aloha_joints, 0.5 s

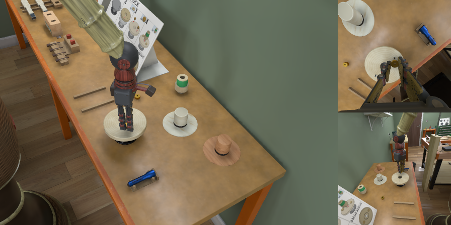R joints 29 30 20 97 0 32 -165, 535 -274 963, 0 0 -100, -69 -73 0, 22. Torso joints 333. Camera 208 -961 1790, 41 57 -71, 84 -54 5
[0.499, 0.521, 0.356, 1.696, 0.000, 0.560, -2.882, 0.17, 0.333]

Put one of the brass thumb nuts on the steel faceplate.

[0.502, 0.546, 0.353, 1.669, 0.000, 0.564, -2.885, 0.09, 0.333]
